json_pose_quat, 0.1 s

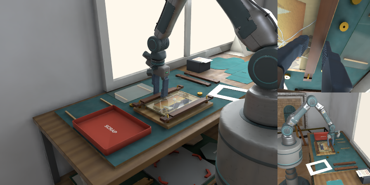R 550 119 64, 8 1 -100, 97 22 8, 39. Base. Camera -416 672 557, 83 -39 -40, -45 -89 -6
{"arm": {"position": [0.550, 0.119, 0.064], "rotation": [0.030, 0.625, 0.779, 0.029], "gripper": 0.039}, "base": [0.000, 0.000, 0.000]}

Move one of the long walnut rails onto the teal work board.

{"arm": {"position": [0.548, 0.119, 0.059], "gripper": 0.036}}
